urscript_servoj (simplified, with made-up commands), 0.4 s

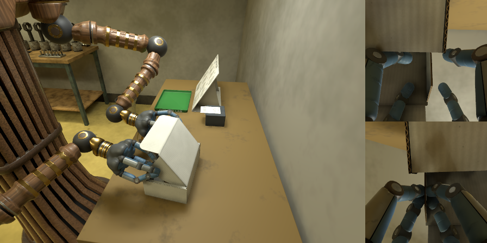R joints 70 42 -128 129 -42 -79 35, 636 -133 137, 97 -8 -23, 22 66 71, 5, tips 0 -14 177, 12 -1 177, 1 10 178, -12 -2 179. L joints 30 81 -136 127 -18 -102 79, 649 92 136, 97 -1 -23, -16 69 -71, 83, tips 0 54 178, 47 -1 178, 0 -49 178, -50 0 179. Torso joints 344. Base. Camera 831 -591 659, -18 82 -55, 98 21 -1
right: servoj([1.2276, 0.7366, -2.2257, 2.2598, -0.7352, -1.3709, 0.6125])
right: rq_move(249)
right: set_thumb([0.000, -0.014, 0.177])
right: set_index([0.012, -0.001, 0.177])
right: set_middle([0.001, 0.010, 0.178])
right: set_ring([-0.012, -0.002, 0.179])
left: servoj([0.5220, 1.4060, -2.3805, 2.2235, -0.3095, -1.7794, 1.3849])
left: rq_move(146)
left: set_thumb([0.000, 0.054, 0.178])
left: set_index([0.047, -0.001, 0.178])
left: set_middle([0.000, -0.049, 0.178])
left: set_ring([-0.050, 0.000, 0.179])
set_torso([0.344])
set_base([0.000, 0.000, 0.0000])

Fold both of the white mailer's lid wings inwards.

right: servoj([1.2252, 0.7364, -2.2224, 2.2560, -0.7302, -1.3699, 0.6090])
right: rq_move(255)
right: set_thumb([0.001, -0.009, 0.174])
right: set_index([-0.002, -0.004, 0.169])
right: set_middle([-0.005, -0.005, 0.169])
right: set_ring([0.004, 0.006, 0.169])
left: servoj([0.5210, 1.4051, -2.3805, 2.2220, -0.3085, -1.7791, 1.3852])
left: rq_move(93)
left: set_thumb([0.000, 0.064, 0.180])
left: set_index([0.074, 0.000, 0.179])
left: set_middle([0.000, -0.079, 0.177])
left: set_ring([-0.065, 0.000, 0.179])
set_base([0.000, 0.000, -0.0001])
